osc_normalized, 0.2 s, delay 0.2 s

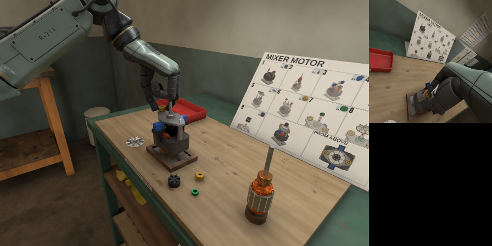R 619 156 158, 0 0 -100, 94 -33 0, 7, tips 19 37 149, 21 76 150, 8 52 89, -13 48 79. Camera 524 -346 350, 27 86 -43, 96 -29 2

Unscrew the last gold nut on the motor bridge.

[0.004, -0.001, 0.001, -0.004, 0.001, 0.439, 1.00, 0.006, 0.065, -0.012, 0.007, -0.027, -0.011, 0.000, 0.006, -0.017, 0.000, 0.006, -0.018]
